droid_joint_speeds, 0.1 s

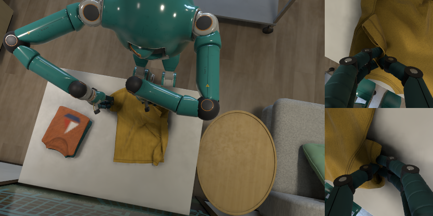R joints 85 81 -74 129 -90 56 -51, 389 -163 27, -1 36 -93, 43 -84 -33, 0, tips 0 -8 146, 12 3 147, -12 5 147. L joints 111 38 -83 120 -89 99 33, 351 61 70, 3 30 -95, 29 -91 -28, 0, tips 0 6 145, 12 -2 147, -12 -4 147. Torso joints 405. Base. Camera 605 156 1179, -20 -4 -98, -17 99 -1

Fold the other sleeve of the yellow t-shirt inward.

[-0.03, 0.02, 0.02, -0.02, 0.08, -0.06, -0.09, 1.00, 0.000, 0.000, 0.000, 0.000, 0.000, 0.000, 0.000, 0.000, 0.000, 0.01, -0.32, -0.15, -0.33, 0.01, 0.02, 0.13, 1.00, 0.000, 0.000, 0.000, 0.000, 0.000, 0.000, 0.000, 0.000, 0.000, -0.002, 0.000, 0.000, 0.00]
